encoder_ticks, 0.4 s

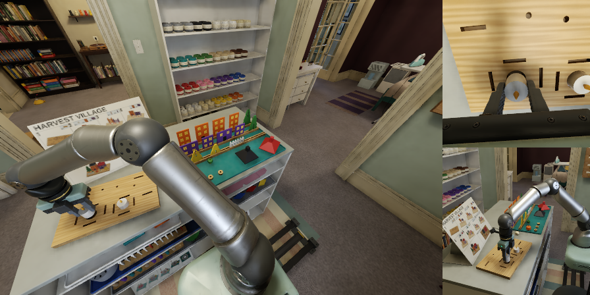R joints -25 42 34 80 -24 66 67, 454 431 58, 0 0 -100, -8 -100 0, 34. Torso joints 484. Base. Head -29 44. Camera 4 109 600, 63 -36 -69, -49 -87 0
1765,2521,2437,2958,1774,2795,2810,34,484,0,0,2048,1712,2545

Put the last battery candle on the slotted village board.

1766,2522,2435,2963,1773,2789,2810,24,484,0,0,2048,1712,2545
